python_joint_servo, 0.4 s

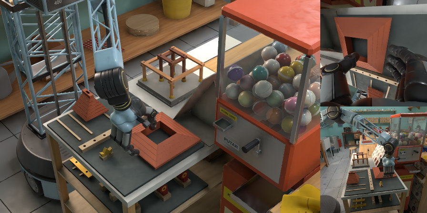R joints 11 69 -23 56 42 71 51, 884 -231 938, 0 34 -94, -3 -94 -34, 78, tips 0 -52 176, 30 49 178, 0 49 178, -30 49 178. Torso joints 622. Camera 1872 -1012 2041, -59 52 -62, 68 74 -2
arm.servo_j([0.199, 1.203, -0.396, 0.986, 0.741, 1.233, 0.883])
arm.gripper.move(0.078)
arm.move_thumb(0.000, -0.052, 0.176)
arm.move_index(0.030, 0.049, 0.178)
arm.move_middle(0.000, 0.049, 0.178)
arm.move_ring(-0.030, 0.049, 0.178)
torso.move(0.622)

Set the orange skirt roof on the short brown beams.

arm.servo_j([0.204, 1.247, -0.381, 0.979, 0.749, 1.194, 0.878])
arm.gripper.move(0.074)
arm.move_thumb(0.000, -0.050, 0.176)
arm.move_index(0.030, 0.047, 0.178)
arm.move_middle(0.000, 0.047, 0.178)
arm.move_ring(-0.030, 0.047, 0.178)
